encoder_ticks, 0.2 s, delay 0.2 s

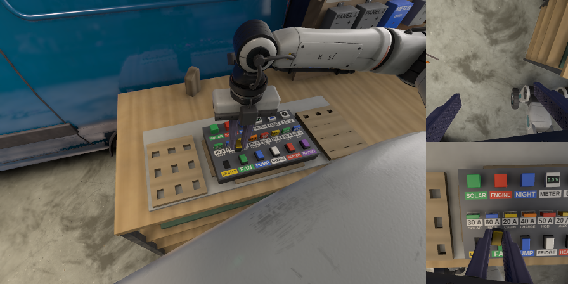R joints 79 59 -81 124 -95 94 -93, 369 -234 94, 0 -1 -100, -37 -93 1, 19. L joints 121 79 -92 111 -73 114 -133, 349 400 276, 0 0 -100, 20 -98 0, 128. Torso joints 286. Base. Head -28 53. Camera 135 -35 505, 53 -28 -80, -47 -88 0
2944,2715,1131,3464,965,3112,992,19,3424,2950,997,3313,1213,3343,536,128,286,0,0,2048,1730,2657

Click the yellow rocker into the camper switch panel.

2924,2645,1114,3500,934,3105,987,0,3424,2950,996,3313,1213,3343,535,128,286,0,0,2048,1730,2656
